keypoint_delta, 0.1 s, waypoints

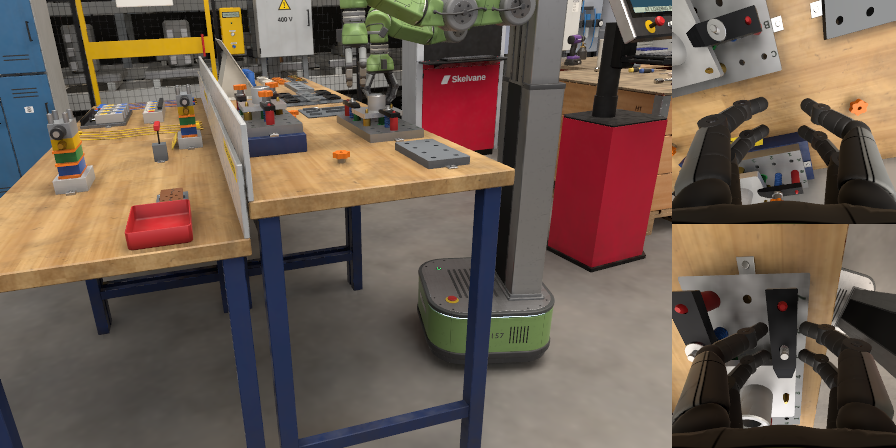R 138 268 1811, 0 100 0, 96 0 27, 34, tips 19 -25 146, 18 25 146, -18 25 146, -18 -25 146. L 48 166 1494, 0 100 0, 1 0 -100, 36, tips 18 26 147, 18 -26 147, -18 -26 147, -18 26 147. Base. Camera 1225, -1 37 93, 100 4 0

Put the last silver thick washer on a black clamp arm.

R500494501496499497505499498t500499501i500502501m500502501r500498501 L500500501502499494500500503t500501499i500499500m500500499r500500499 B500500500
